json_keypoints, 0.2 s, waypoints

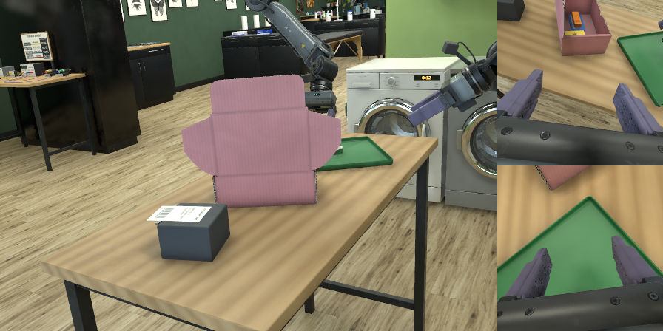R 236 -278 100, 62 8 -78, 9 -99 -3, 80. L 440 76 207, 19 -82 -54, -98 -19 -4, 94. Base. Camera 1542 353 460, -79 -53 -30, -53 84 -9
{"right": {"points": [160.9, -287.8, 193.1, 231.0, -228.0, 101.5, 240.5, -327.4, 98.3]}, "left": {"points": [417.5, 174.6, 272.5, 384.0, 65.2, 204.9, 495.7, 87.3, 209.9]}, "base": [0.0, 0.0, 0.000]}

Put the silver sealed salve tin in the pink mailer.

{"right": {"points": [104.9, -292.5, 184.8, 164.5, -220.3, 94.6, 193.7, -315.9, 92.8]}}
